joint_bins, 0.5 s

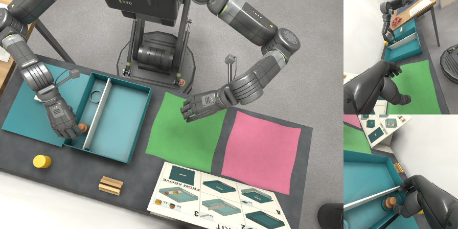R joints 76 42 -60 103 62 -65 20, 574 -114 89, 10 7 -99, 80 59 13, 39, tips 15 19 124, 21 74 126, 4 74 126, -12 70 122, -28 74 110. L joints 59 68 -26 109 106 -88 -33, 429 299 152, 0 0 -100, -35 94 0, 70, tips 15 -4 125, 21 -89 126, 4 -89 125, -13 -90 121, -27 -92 108. Torso joints 184. Base. Camera 685 261 982, -25 -5 -97, -23 97 0

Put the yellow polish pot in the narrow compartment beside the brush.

151 98 125 45 93 101 171 107 128 128 128 128 128 128 128 128 128 128 130 128 128 128 128 128 128 128 128 128 128 128 186 128 128 128 128 128 128 128 128 128 128 128 128 128 128 128 128 128 128 128
